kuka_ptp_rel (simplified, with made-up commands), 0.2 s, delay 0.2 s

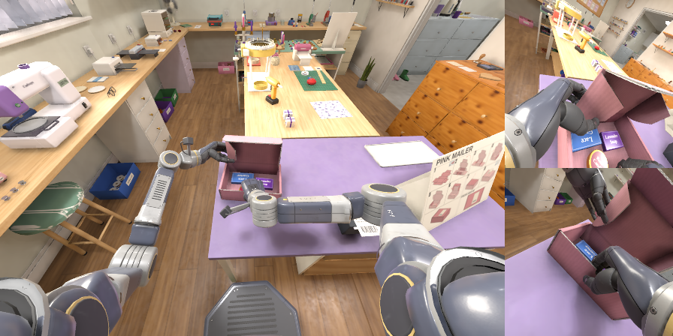R joints 28 59 -107 107 6 -76 84, 459 -7 846, 21 4 -98, 96 17 21, 0, tips 15 45 122, 20 58 125, 3 53 124, -12 50 120, -28 52 109. L joints 27 36 -35 71 78 -56 12, 605 49 932, -8 -90 -43, -100 9 0, 38, tips 15 -21 124, 22 -73 126, 4 -75 125, -12 -76 122, -28 -70 109. Torso joints 570. Base. Head -3 49. Camera 110 -4 1428, 65 -4 -76, -6 -100 0

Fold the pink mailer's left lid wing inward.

L: PTP_REL {A1 1.72, A2 0.27, A3 0.84, A4 -0.35, A5 0.87, A6 -2.42, A7 -1.35}
L: GRIP(53.8)
L: SET_thumb({thumb_x -1.0, thumb_y -6.1, thumb_z 0.0})
L: SET_index({index_x 1.3, index_y 1.0, index_z 0.5})
L: SET_middle({middle_x -0.2, middle_y -1.0, middle_z 0.2})
L: SET_ring({ring_x 0.5, ring_y 2.0, ring_z 0.0})
L: SET_little({little_x 0.0, little_y -1.1, little_z 0.5})
